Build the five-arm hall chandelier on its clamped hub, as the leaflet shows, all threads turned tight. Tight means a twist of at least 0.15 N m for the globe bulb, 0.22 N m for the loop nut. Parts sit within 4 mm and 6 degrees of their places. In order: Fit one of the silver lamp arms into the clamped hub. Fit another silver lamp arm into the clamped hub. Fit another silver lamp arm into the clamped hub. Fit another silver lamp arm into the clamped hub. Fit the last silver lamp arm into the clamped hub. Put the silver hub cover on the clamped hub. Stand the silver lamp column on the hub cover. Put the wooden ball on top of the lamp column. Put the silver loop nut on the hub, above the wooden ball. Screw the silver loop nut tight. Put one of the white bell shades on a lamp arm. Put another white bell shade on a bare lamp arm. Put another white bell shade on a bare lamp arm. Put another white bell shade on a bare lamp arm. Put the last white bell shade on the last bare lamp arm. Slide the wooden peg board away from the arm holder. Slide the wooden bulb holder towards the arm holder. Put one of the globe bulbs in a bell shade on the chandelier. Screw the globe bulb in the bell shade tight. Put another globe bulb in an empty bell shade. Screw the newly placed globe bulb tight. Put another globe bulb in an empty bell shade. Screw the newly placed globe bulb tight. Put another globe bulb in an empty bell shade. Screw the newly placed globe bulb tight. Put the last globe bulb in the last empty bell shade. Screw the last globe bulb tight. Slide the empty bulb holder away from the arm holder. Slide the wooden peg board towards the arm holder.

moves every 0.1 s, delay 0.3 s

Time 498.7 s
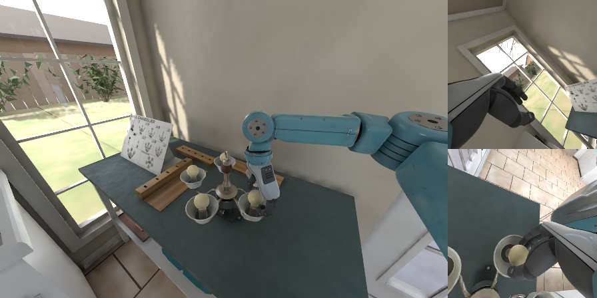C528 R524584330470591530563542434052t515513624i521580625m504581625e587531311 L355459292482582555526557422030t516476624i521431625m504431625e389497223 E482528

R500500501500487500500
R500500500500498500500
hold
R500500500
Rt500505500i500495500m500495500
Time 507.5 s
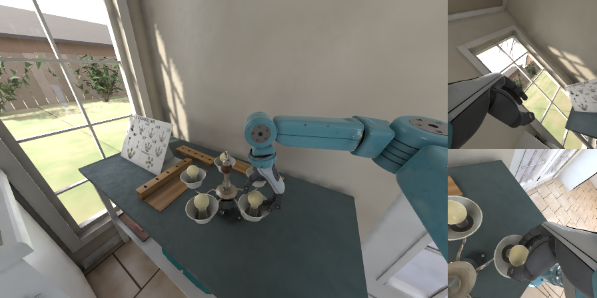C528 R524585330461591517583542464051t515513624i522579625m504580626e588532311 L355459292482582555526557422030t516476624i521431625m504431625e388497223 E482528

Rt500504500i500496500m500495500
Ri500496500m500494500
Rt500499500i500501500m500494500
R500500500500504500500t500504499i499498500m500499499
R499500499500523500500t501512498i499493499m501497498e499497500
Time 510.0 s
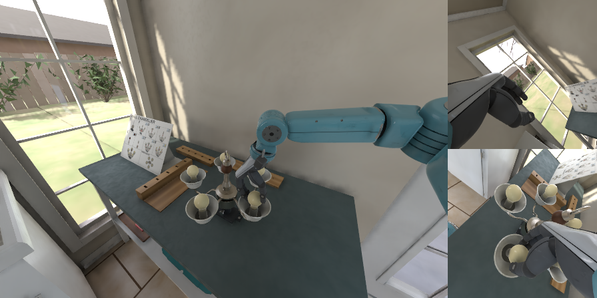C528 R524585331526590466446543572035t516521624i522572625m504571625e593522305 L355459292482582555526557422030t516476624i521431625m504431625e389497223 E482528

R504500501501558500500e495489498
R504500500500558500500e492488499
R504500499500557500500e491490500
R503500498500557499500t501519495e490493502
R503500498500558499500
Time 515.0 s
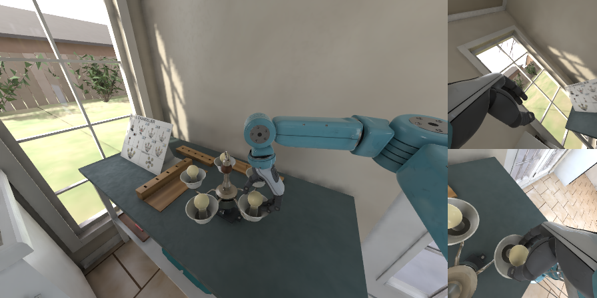C528 R524586330463591519580542458053t515513624i521580625m504581626e587531311 L355459292482582555526557422030t516476624i521431625m504431625e388497223 E482528

Rt500505500m500495500
R500500500t500504500i500495500m500495500
Rt500504500i500495500m500495500
Rt500504500m500495500
Rt500501500i500501500m500495500
Rt500503499i499497499m500499499
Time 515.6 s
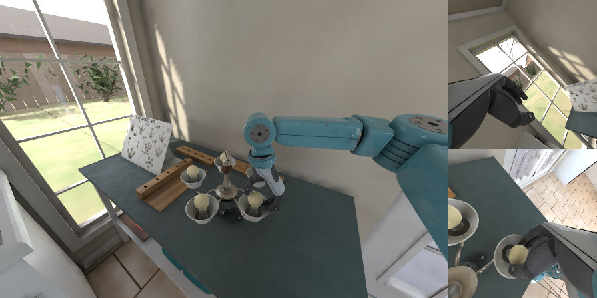C528 R524585330463591520580542457041t515518624i521574625m504574626e587531311 L355459292482582555526557422030t516476624i521431625m504431625e388497223 E482528

Rt501511498i499492499m500497499
R500500500500504500500t501516497i499489498m500496498
R499500499500522500500t501514497
R498500497500541500500t502515497i500490498m500494498
R497500497500552500500t502515497i500489498e496497501
R496500497500555500500
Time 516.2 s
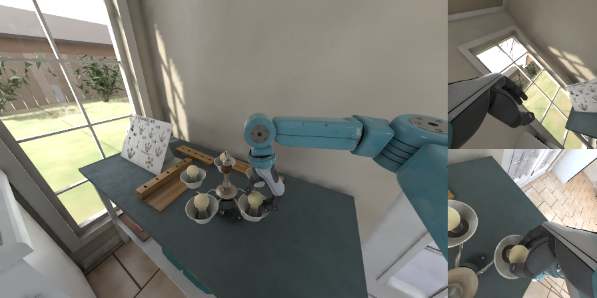C528 R524586331466591524574542448036t514521624i521572625m504572625e587531311 L355459292482582555526557422030t516476624i521431625m504431625e388497223 E482528

R496500498500556500500t502516497
R496500499500555500500e501497499
R496500500500555500500t502517496i499488497e502495498
R496500501500555501500t502518496m500493498e505496497
R497500502500556501500i499487497e505497497
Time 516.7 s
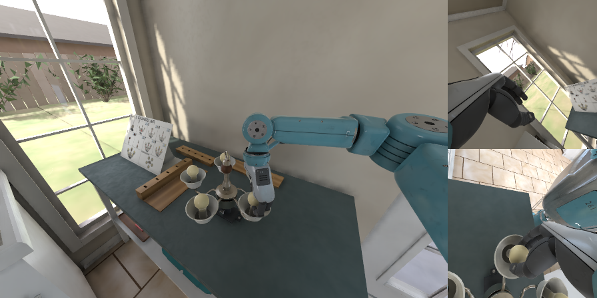C528 R524586330501591542498542409035t515521624i522572625m504571625e586530311 L355459292482582555526557422030t516476624i521431625m504431625e389497223 E482528

R497500503500556500500t502520495
R497500503500555500500t502521495i499486496
R498500504500555501500e508494495
R499500504500555501500e507491493
R499500505500556500500e507491494
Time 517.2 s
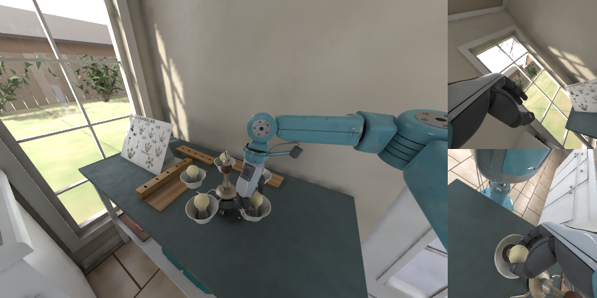C528 R524586330537590522422543454035t515521624i522571625m504571625e589529309 L355459292482582555526557422030t516476624i521431625m504431625e388497223 E482528

R500500505500556500500e506494495
R501500504501555500500e506494495
R502500504501555501500e506492494
R503500504500555501500e503491495
R503500503500556500500e501490496
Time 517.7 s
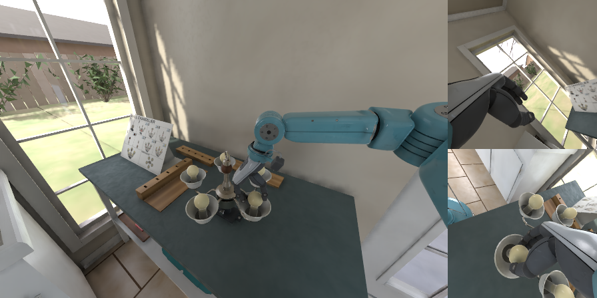C528 R523586331538590481419543541035t515521624i522571625m504571625e592525307 L355459292482582555526557422030t516476624i521431625m504431625e389497223 E482528

R504500503500556500500
R504500502500556500500
R504500501501554500500e497491498
R503500501501545500500e496490498
R503499500500537500500
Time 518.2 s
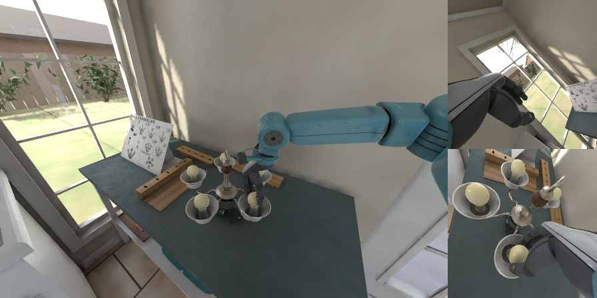C528 R524586331504590457492543590035t515521624i522571625m504571625e593521305 L354459292482582555526557422030t516476624i521431625m504431625e388497223 E482528

R503500500500533500500
R503500499500531500500
R503499499500531499500
R503499499500532499500t507521495e493492500
R503499498500532499500
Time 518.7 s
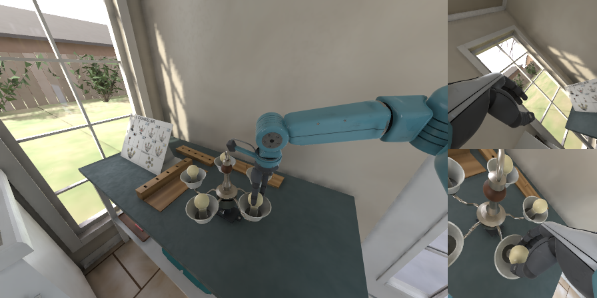C528 R524586331474590466555543572035t511521624i523571625m504571625e591518304 L355459292482582555526557422030t516476624i521431625m504431625e389497223 E482528

R502500499500530500500t511521495i498487497
R501500500500519500500
Rt513521495
hold
Rt516521495i497486496
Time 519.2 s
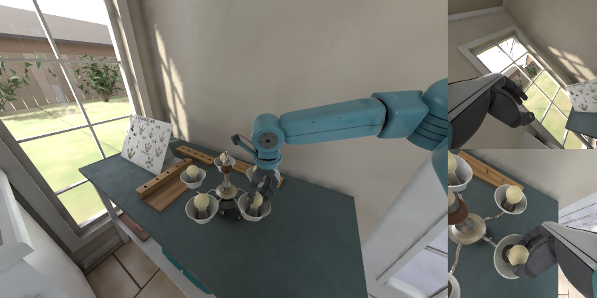C528 R524586331462591481580542542034t508522624i523571625m504570625e589515305 L355459292482582555526557422030t516476624i521431625m504431625e389497223 E482528

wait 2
R500500501499502500500t509511499i499493499m500497500
Rt499500500i501500500m500501500
Rt500499500i501501500
Rt500499500i501502500m500502500
Rt502499500i500502500m500502500
Rt502498500i500503500m500503500
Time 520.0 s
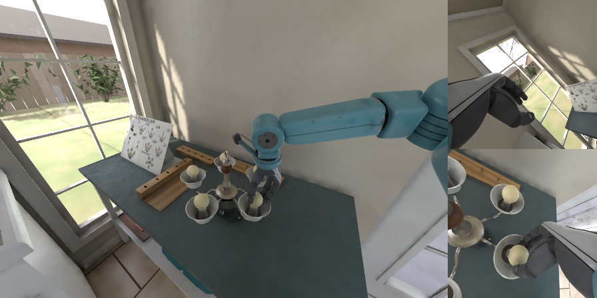C528 R524586331462591482581542541036t507520624i522572625m504571625e588515305 L355459292482582555526557422030t516476624i521431625m504431625e388497223 E482528

Rt505492500i499508500m500509500
Rt507491500
Rt506494500i499506500
Rt504499501
R500496500t502499501i499503500m500503500
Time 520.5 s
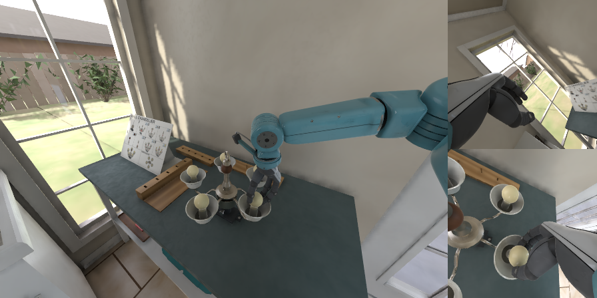C528 R524586331462591481581542540047t510515624i522577625m504577625e588515305 L355459292482582555526557422030t516476624i521431625m504431625e389497223 E482528

R500486500t501493500i499508500m500508500
R500476500t500488500i500513500m500514500
R499472500t500483500i500517500m500517500
R506473502e503489492
R522478508
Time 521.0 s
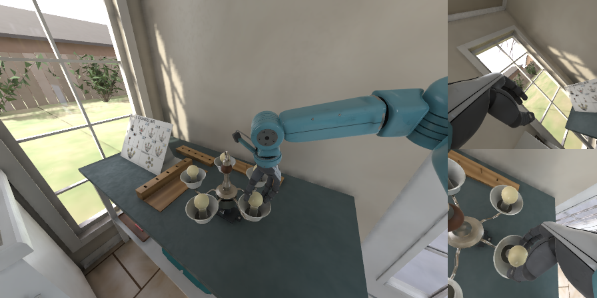C528 R524582331462591481581542540063t515508624i521586625m504586625e589514304 L355459292482582555526557422030t516476624i521431625m504431625e389497223 E482528

R539485514
R552491519
R558493521
R559494521e531515482
R558495521
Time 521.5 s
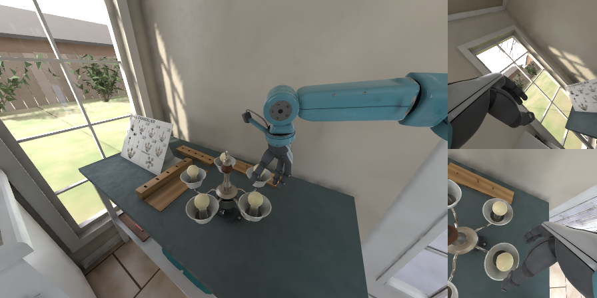C528 R539570336462590481581543540093t515493624i521601625m504600625e599514298 L355459292482582555526557422030t516476624i521431625m504431625e389497223 E482528

R554495520
R548496517
R537496513
R525497509
R511499504
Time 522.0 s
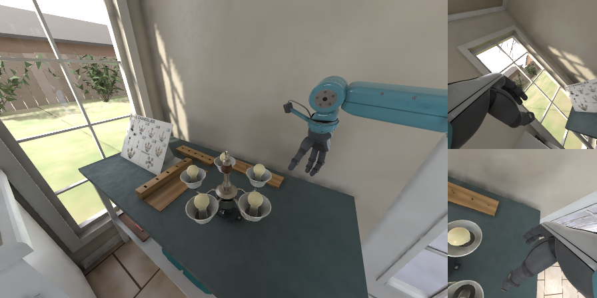C528 R566568346461590481581543540093t515493624i521601625m504600625e612522289 L355459292482582555526557422030t516476624i521431625m504431625e389497223 E482528

hold
hold
hold
hold
hold
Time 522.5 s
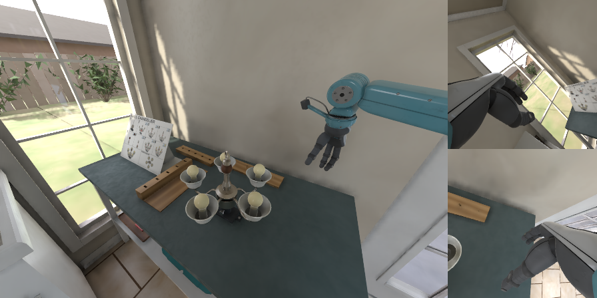C528 R575567349462590481581543540093t515493624i521601625m504600625e614524288 L355459292482582555526557422030t516476624i521431625m504431625e389497223 E482528

R499499501
hold
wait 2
B501501500
B506503502
B514507505
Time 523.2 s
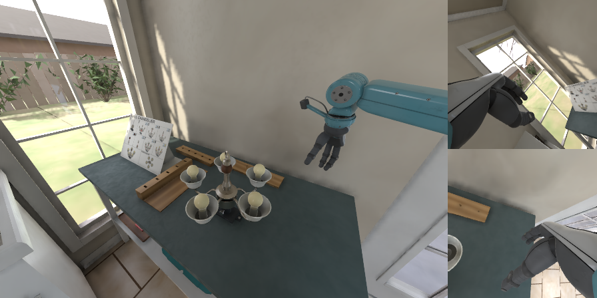C528 R574567349462591481581543540093t515493624i521601625m504600625e614524288 L355459292482582555526557422030t516476624i521431625m504431625e389497223 E482528

B522512508
B530516510
B537519512
B543523514
B548526516
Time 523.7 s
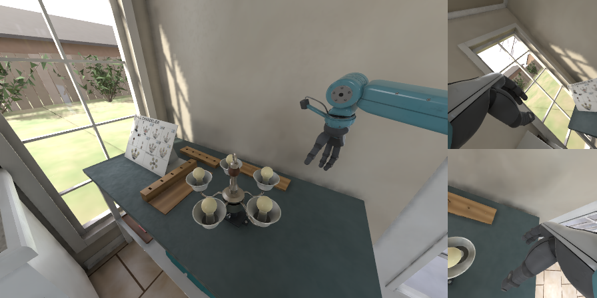C528 R574567349462590481581543540093t515493624i521601625m504600625e614524289 L355459292482582555526557422030t516476624i521431625m504431625e388497224 E482528

B552528518
B555530519
B558532520
B559533520
B560533521
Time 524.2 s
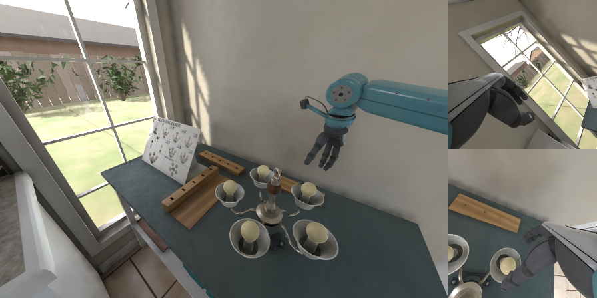C528 R574567349462590481581543540093t515493624i521601625m504600625e614524288 L355459292482582555526557422030t516476624i521431625m504431625e389497223 E482528

B559532520
B557531519
B554530519
B550527518
B545524516
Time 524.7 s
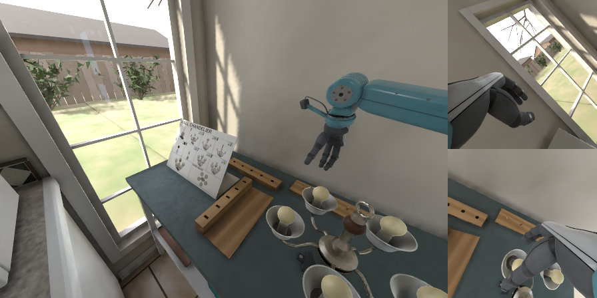C528 R574567349462591481581543540093t515493624i521601625m504600625e617524285 L355459292482582555526557422030t516476624i521431625m504431625e391497222 E482528

B540521513
B534518511
B527515509
B519510507
B511506504
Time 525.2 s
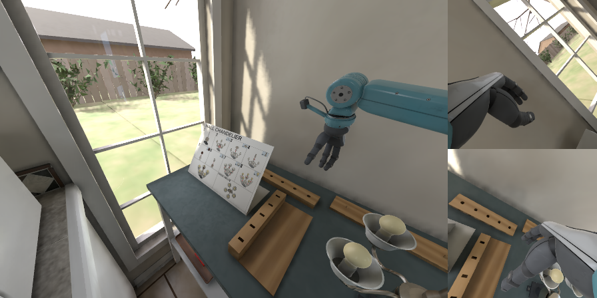C528 R574567349462591481581542540093t515493624i521601625m504600625e614524288 L355459292483582554526557422030t516476624i521431625m504431625e389497223 E482528

hold
hold
R509507503500498498500 B500500500
R518515508500495496500
R527524513499493493500
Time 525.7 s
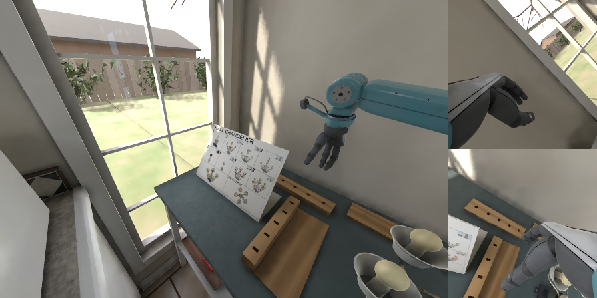C528 R574567349462591481581542540093t515493624i521601625m504600625e614524288 L355459292482582555526557422030t516476624i521431625m504431625e389497223 E482528

R534529515499492492500
R539532516499490491500
R539536517500489490500e503517503
R535542516501489488500e504522503
R530547513502490486500e504521503
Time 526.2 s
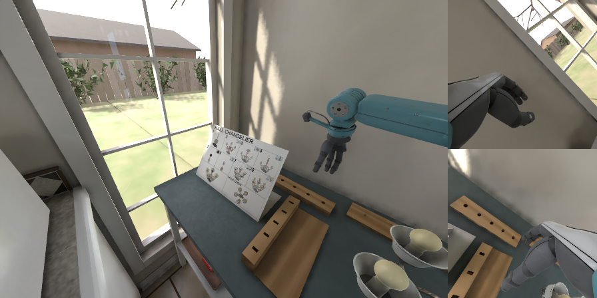C528 R590579355476594475580534550093t515493624i521601625m504600625e615529289 L355459292482582555526557422030t516476624i521431625m504431625e389497223 E482528

R522551509504490484500e501519501
R514553507506490484500e500520503
R509549504506492486500
R506542502505494488500
R504532500503496493500
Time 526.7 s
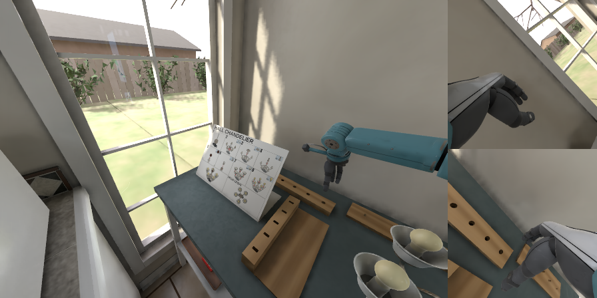C528 R605604361505597477575512565093t515493624i521601625m504600625e616539291 L355458292482582555526557422030t516476624i521431625m504431625e389497223 E482528

R503523498
R503512498501500500500
R501504499
hold
hold
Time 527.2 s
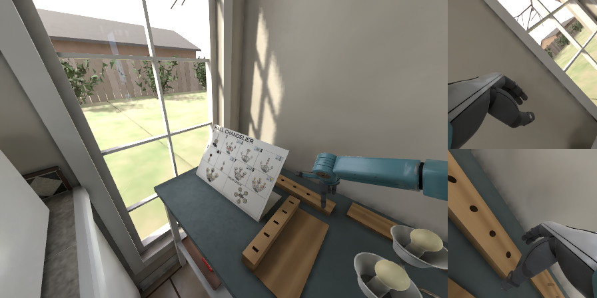C528 R608619361517597483571500570093t515493624i521601625m504600625e615544292 L355458292482582555526557422030t516476624i521431625m504431625e389496223 E482528

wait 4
R501500500
hold
hold
hold
R501506498t500504500i500495500m500495500
R502512497
R503515497t500504500m500495500
R503514498t500503500i500496500m500495500
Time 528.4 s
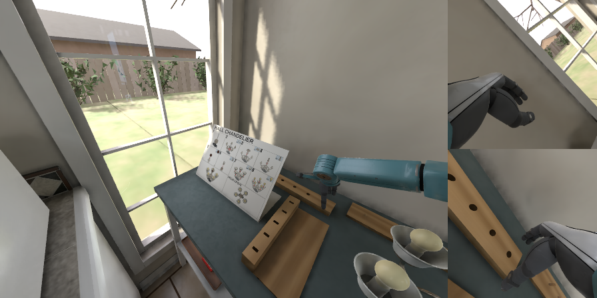C528 R608619361517597483571500570093t515493624i521601625m504600625e615544292 L355458292482582555526557422030t516476624i521431625m504431625e389497223 E482528

R503513498t500504500i500495500m500495500
R502512498t500504500m500495500
R501507499t500503500i500496500m500495500
Rt500503500i500495500m500495500
R500500500t500503500m500495500
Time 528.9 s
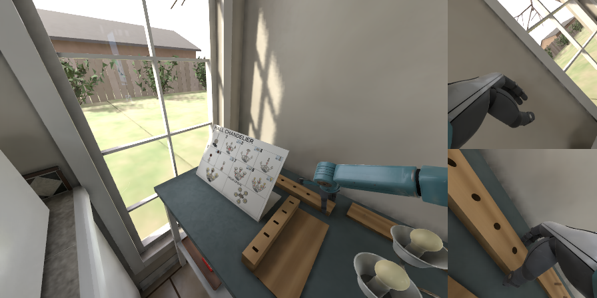C528 R610627360517597483571500570078t515499625i521592626m504592625e615546293 L355458292482582555526557422030t516476624i521431625m504431625e389497223 E482528

Rt500503500i500495500m500495500
Rt500503500i500501500m500495500
Rt500499500i501500500m501500500
Rt500505500i500497500m500499500
Rt500512500i500492500m500497499
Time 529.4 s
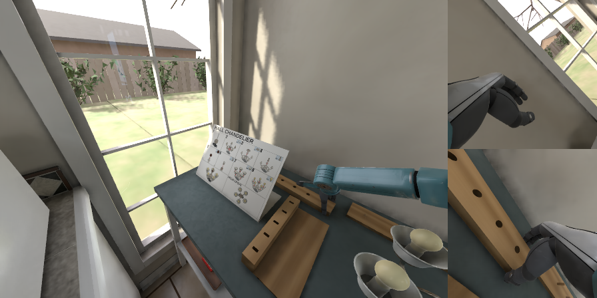C528 R610628360517597483571500570068t515503625i521587625m504586625e615547293 L355458292482582555526557422030t516476624i521431625m504431625e389497223 E482528

Rt500517500i499489500m500495499
hold
Rt501516499i500489499m500493499
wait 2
R496500506501500501500
R491499513502500502500
R485499519503500503500
R483499522505501505500
R481499525508501507500
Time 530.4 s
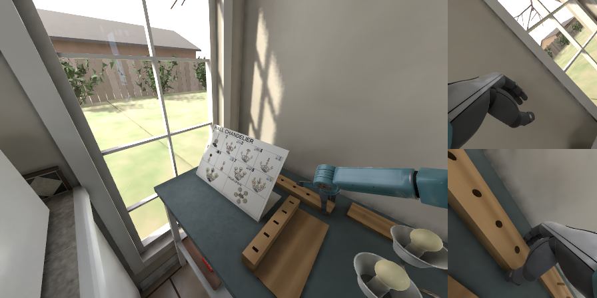C528 R608628362515598484571500570065t515504624i521585625m504584625e613547294 L355458292482582555526557422030t516476624i521431625m504431625e389497223 E482528

R481499526510501509500
R481499525511501511500
R481499525512501512500
R482499525513501513500
R482499525514501513500
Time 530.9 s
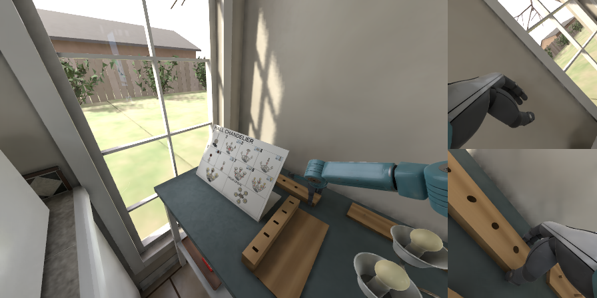C528 R599628374504600496572500569065t515504624i521585625m504584625e608548299 L355458292482582555526557422030t516476624i521431625m504431625e389497223 E482528

R483500523513501512500e495503503
R484500521512501511500
R487500517510501509500
R490500514509501507500
R492499511507500506500
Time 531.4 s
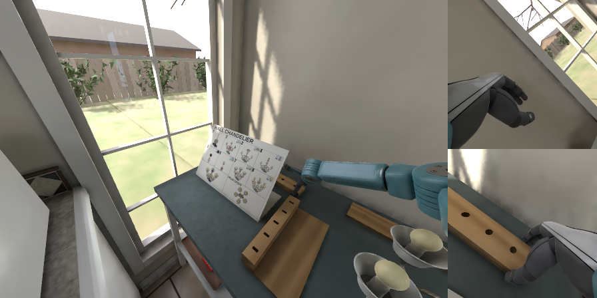C528 R589628388482597519574500568065t515504624i521585625m504584625e605551301 L355459292482582555526557422030t516476624i521431625m504431625e388497223 E482528

R494500508505500504500
R497500504
R499499501501500501500
R500499500
hold
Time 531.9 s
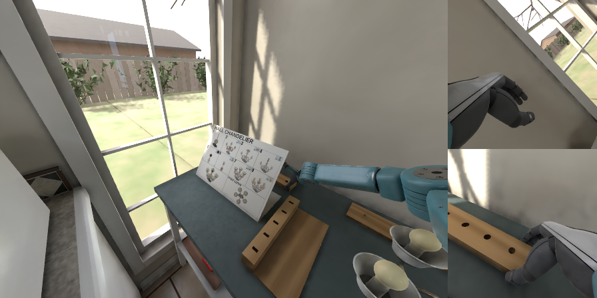C528 R584628395473591531574500567065t515504624i521585625m504584625e604553302 L355459292482582555526557422030t516476624i521431625m504431625e388497223 E482528

hold
R498500503501500502500
R495500506503501503500
R492500510505502505500
R490500513507502506500
R488500516508502507500
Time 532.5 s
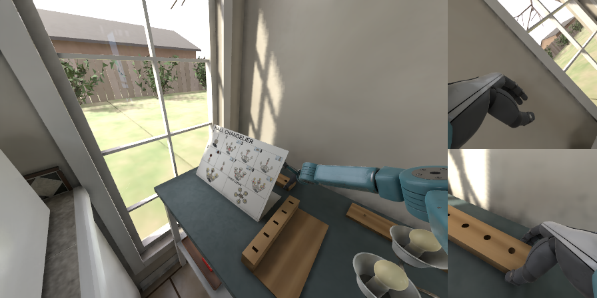C528 R583628396471590532574500567065t515504624i521585625m504584625e603554302 L355459292482582555526557422030t516476624i521431625m504431625e388497223 E482528

R486500519509502507500
R483501522509502507500t503517500i499491500
R482501523508503507500e479511511
R483500522506503505500e476509512
R485500520504502503500e475508511
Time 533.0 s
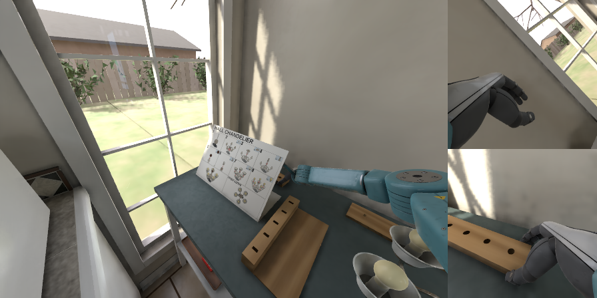C528 R577628404463581545577500564065t514504624i521584625m504584625e597559306 L355459292482582555526557422030t516476624i521431625m504431625e388497223 E482528

R488500516502502502500
R492500511
R495500506501501500500
hold
hold
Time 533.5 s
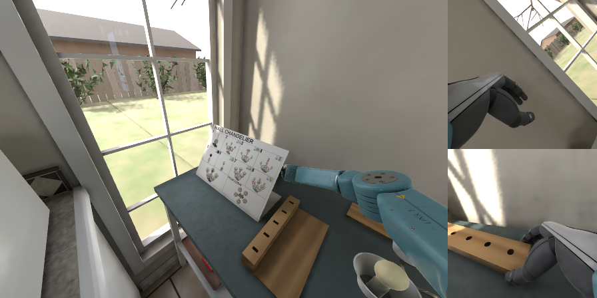C528 R569628415459575552579500561065t515504624i521584625m504584625e586563311 L355459292482582555526557422030t516476624i521431625m504431625e389497223 E482528

hold
R501499500500501501500t501509500i500495500m500497500
Rt500501500i500500501m500499500
Rt500499500i500501500m500501500
R500500500t500498500i500502500m500502500
Rt500498500i500502499m500502500
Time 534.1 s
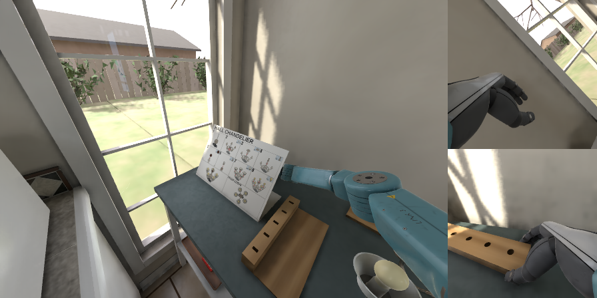C528 R568628416459574553579500561065t515504624i521585626m504585625e585563311 L355459292482582555526557422030t516476624i521431625m504431625e389497223 E482528

Rt501498500i500503500m500503500
Rt501493500i500510500m500510500
Rt500492500i500511500m500512500
Rt500495500
hold
hold
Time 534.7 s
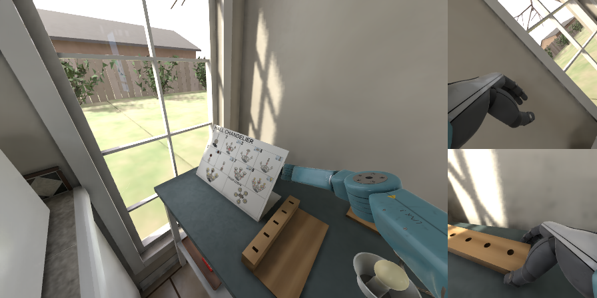C528 R568628416459574553580500560083t515496624i521595626m504594625e585563311 L355459292482582555526557422030t516476624i521431625m504431625e389497223 E482528

R504492494
R509484489
R512478486
R513476486499500500500
R517467489495500501500
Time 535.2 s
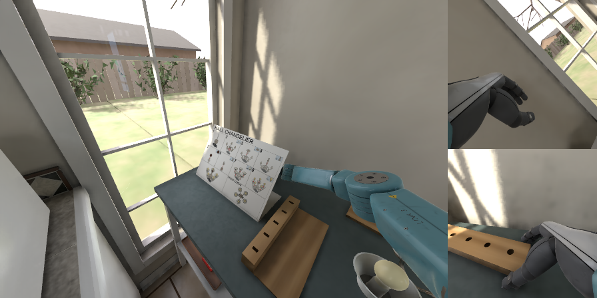C528 R569626414459574553580500560089t515495624i521598625m504599625e590561309 L355459292482582555526557422030t516476624i521431625m504431625e389497223 E482528

R522458491491499502500e522469490
R526450491489499502500
R527446491489499502500
R523443489487498502500
R516442485487498502500
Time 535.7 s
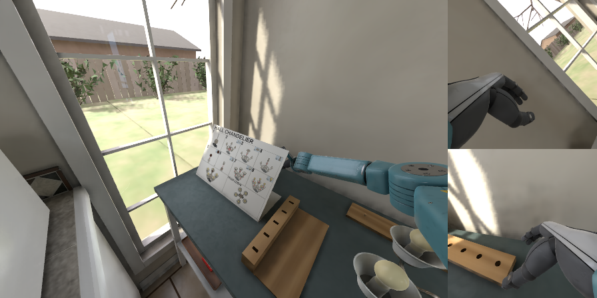C528 R579609408458578547580506560089t515495624i521598625m504599625e603548303 L355459292482582555526557422030t516476624i521431625m504431625e389497223 E482528

R503444478
R490447472499500500500
R478453468504501499500e519486480
R468459466506501499500
R461464465507501499500
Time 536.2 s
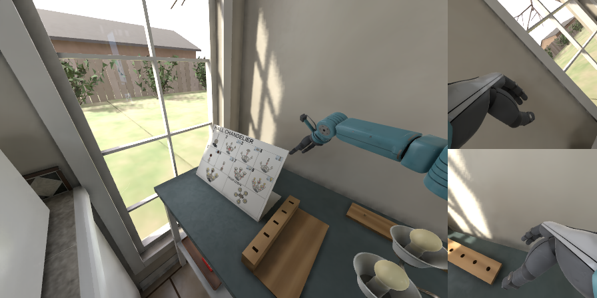C528 R586579398455583532578519560089t515495624i521598625m504599625e611538296 L355459292482582555526557422030t516476624i521431625m504431625e389497223 E482528

R459467465508501499500
R458467464508501499500
R458467465508501499500
R459470467507500499500e493486504
R463477470506500499500e491486506
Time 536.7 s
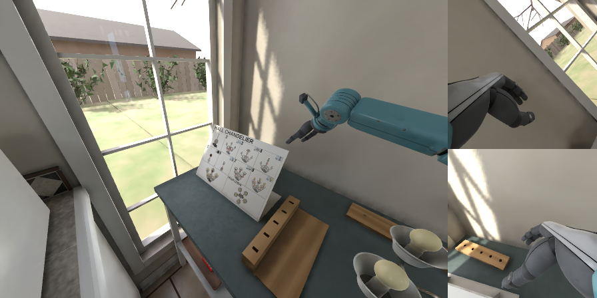C528 R566557379458579545580509559089t515495624i521598625m504599625e615534290 L355459292482582555526557422030t516476624i521431625m504431625e389497223 E482528

R474494479504500499500e494491504
R485510488503500500500
R494512496
R498505499
hold
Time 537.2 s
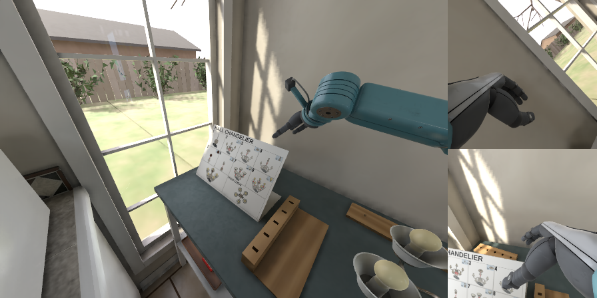C528 R551548366460575552580502559089t515495624i521598625m504599625e613529292 L354459292482582555526557422030t516476624i521431625m504431625e389497223 E482528

hold
hold
R500498500e500504502 L500497499
R500490499e498507504 L501490497e503492505
R501482498e497504505 L502481497501500500500e506484507
R501475499e495501505 L501475498e512474506
